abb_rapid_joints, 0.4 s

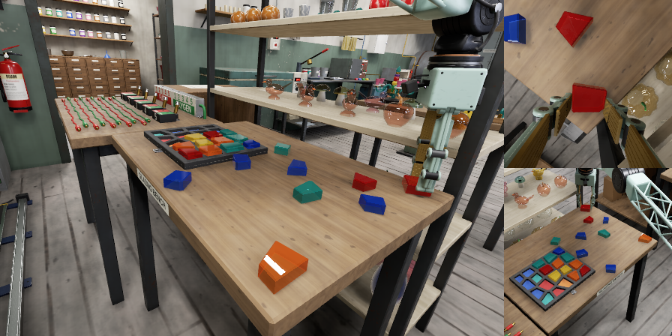R joints 22 79 28 -2 71 35, 1065 -435 839, 3 -4 -100, 84 55 0, 63. Torso joints 165. Camera 384 -637 1073, 58 72 -38, 80 -60 6
MoveAbsJ [22.3,79.1,27.8,-1.6,70.8,35.1], vmax, fine, tool0;
g_MoveTo 62.6;
Set_torso [165.0];

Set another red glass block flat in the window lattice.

MoveAbsJ [22.3,77.4,28.9,-1.6,71.4,34.3], vmax, fine, tool0;
g_MoveTo 53.0;
